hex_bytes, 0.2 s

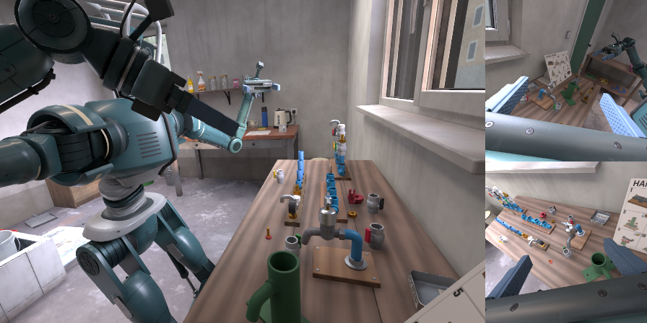R -45 30 359, 73 57 37, 37 13 -92, 110. L 81 -22 911, 15 13 -98, -99 -4 -16, 110. Base. Camera 1222, -2 28 96, 100 9 0

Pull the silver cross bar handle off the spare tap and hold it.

6F59E89F06665D59E1000800800800800800800000800800800
